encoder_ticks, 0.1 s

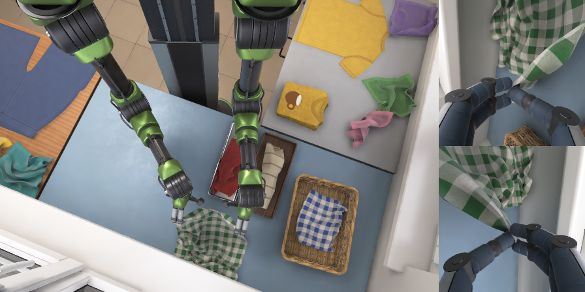R joints -31 6 99 -3 -101 43, 543 -24 151, 69 -14 -71, 69 -15 70, 0, tips 0 -6 142, 12 6 144, -12 6 144. L joints 1 2 103 1 -98 -13, 583 207 151, 71 -14 -69, -67 15 -73, 0, tips 0 5 142, 12 -8 144, -12 -7 144. Torso joints 708. Base. Camera 526 120 1268, -23 1 -97, 0 100 1
1692,2116,3170,2014,901,2535,0,0,-6,142,12,6,144,-12,6,144,2060,2067,3221,2059,930,1904,0,0,5,142,12,-8,144,-12,-7,144,708,0,0,2048

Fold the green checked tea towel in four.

1697,2065,3261,1951,943,2494,0,0,6,136,12,-4,140,-12,-5,139,2035,2023,3305,2067,982,1954,0,0,-7,136,12,3,139,-12,3,140,708,0,0,2048
